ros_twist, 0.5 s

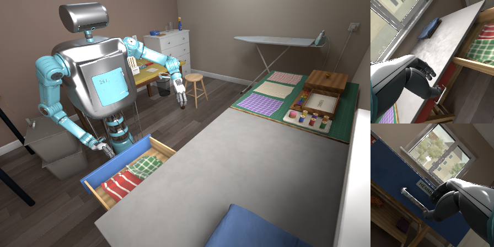R 278 -218 703, 71 3 -71, 71 3 71, 33, tips 15 23 125, 21 71 126, 4 70 125. L 505 197 952, 0 0 -100, -91 42 0, 34, tips 15 -23 124, 21 -71 125, 4 -71 125. Base. Camera 1135 -499 1461, -53 61 -58, 78 62 -7

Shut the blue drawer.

right_twist: {linear: {x: 0.018, y: 0.000, z: -0.018}, angular: {x: 0.00, y: 0.00, z: 0.00}}
right_gripper: {position: 0.033}
right_thumb: {thumb_x: 0.000, thumb_y: 0.000, thumb_z: 0.000}
right_index: {index_x: 0.000, index_y: 0.000, index_z: 0.000}
right_middle: {middle_x: 0.000, middle_y: 0.000, middle_z: 0.000}
left_twist: {linear: {x: 0.000, y: 0.000, z: 0.000}, angular: {x: 0.00, y: 0.00, z: 0.00}}
left_gripper: {position: 0.034}
left_thumb: {thumb_x: 0.000, thumb_y: 0.000, thumb_z: 0.000}
left_index: {index_x: 0.000, index_y: 0.000, index_z: 0.000}
left_middle: {middle_x: 0.000, middle_y: 0.000, middle_z: 0.000}
cmd_vel: {linear: {x: 0.000, y: 0.000}, angular: {z: 0.000}}
